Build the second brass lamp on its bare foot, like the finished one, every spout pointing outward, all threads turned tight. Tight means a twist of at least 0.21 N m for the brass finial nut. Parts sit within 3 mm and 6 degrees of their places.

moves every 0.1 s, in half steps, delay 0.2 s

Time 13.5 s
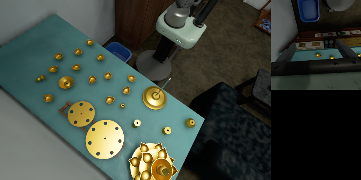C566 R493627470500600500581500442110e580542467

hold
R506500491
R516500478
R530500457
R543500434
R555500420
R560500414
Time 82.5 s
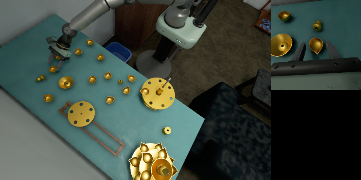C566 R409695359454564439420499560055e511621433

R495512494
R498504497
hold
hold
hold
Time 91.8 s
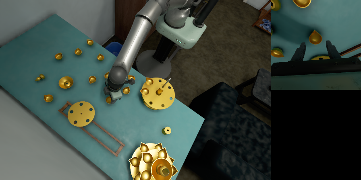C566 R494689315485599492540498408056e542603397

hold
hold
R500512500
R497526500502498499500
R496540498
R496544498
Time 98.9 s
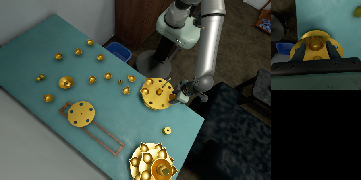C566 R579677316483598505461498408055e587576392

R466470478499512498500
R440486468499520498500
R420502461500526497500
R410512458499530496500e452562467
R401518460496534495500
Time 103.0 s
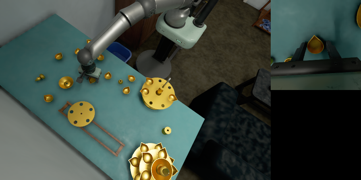C566 R466701346500600500404500528055e530614404

R500500500500500500460
R500500500500500500490
R500500500500500500490
R500500500500500500490
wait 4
R500488500
R503474500
R514458495500498500500
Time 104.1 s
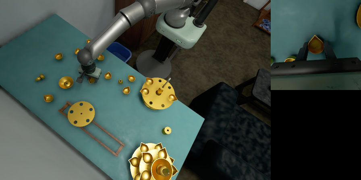C566 R466701346500600500404500528040e530614404

R529444488500496500500
R550436479500492500500
R565434473500488500500e536432500
R578434468502486499500e540434500
R581434468502486499500
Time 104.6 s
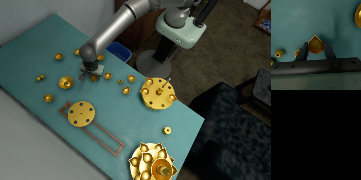C566 R470690344499600500403499526040e535602404

R584440466500484500500
R586448464500484500500
R592464462500486500500
R598480460502486499500
R601492458502484499500
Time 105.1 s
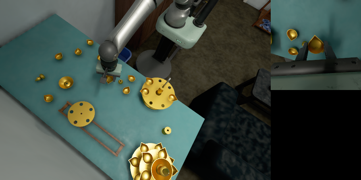C566 R495671334499600500401499510040e547585403

R600498456500484500500
R601500458500486500500e540488487
R602502459500486500500e537492486
R601506458499486498500
R601512458499484498500
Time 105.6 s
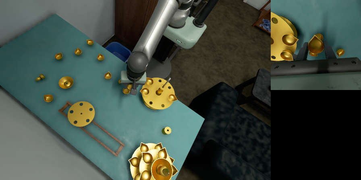C566 R523669323499600500400499496040e560579399

R600518459500484500500
R600520459500486500500
R595522460500486500500
R586522464500486500500
R565518473500490500500
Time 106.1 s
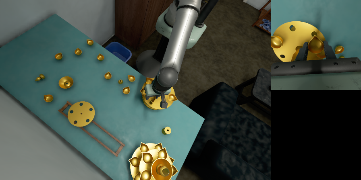C566 R551673311499600500402499482040e572581393

R542508483499494498500
R520504493
hold
hold
hold
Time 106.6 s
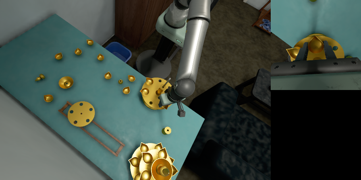C566 R567676305500600500404500474040e579584388

R500502500501500502500
R500506500
R500510500
R498512501
R498510501
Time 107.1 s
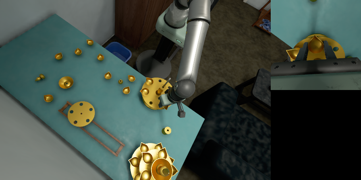C566 R567678305499600500404499474040e579585387

R500508500
hold
hold
hold
R500500500500500500515
hold
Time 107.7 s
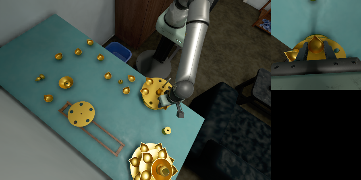C566 R567680305499600500404499474040e579586387

hold
hold
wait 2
R500490500e494496505
R498476501
R490462503500498500500
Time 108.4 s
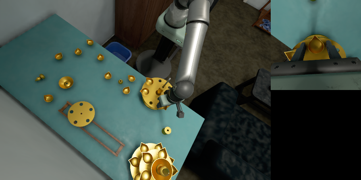C566 R567680305499600500404499474055e579586387

R480458503501492502500
R453470511504482502500
R427486516504474502500
R406500522507468502500
R395506525508462504500
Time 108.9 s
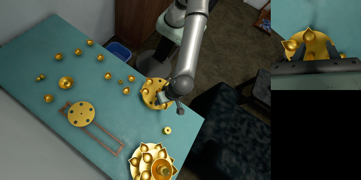C566 R559671306498600502407499464055e576583389

R390512524508462504500
R388510525506462505500
R388512525506460505500e446528509
R389510527508460507500
R392512533506462508500
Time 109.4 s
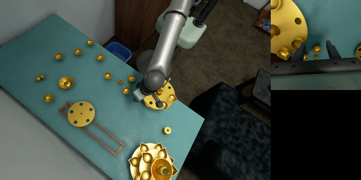C566 R529673313493600507425499433055e564588391

R396512539505462506500
R396510545503462508500
R398510548503462508500
R401510551503460508500
R399512552503460508500
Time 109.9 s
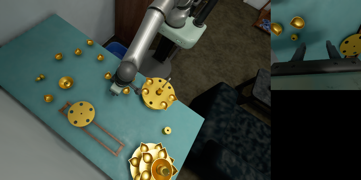C566 R499676324484598508455499411055e551593395

R402510550502462509500e455502540
R401510551502462509500e452506542
R401510551502460509500
R402510550500460510500
R403510551499462508500
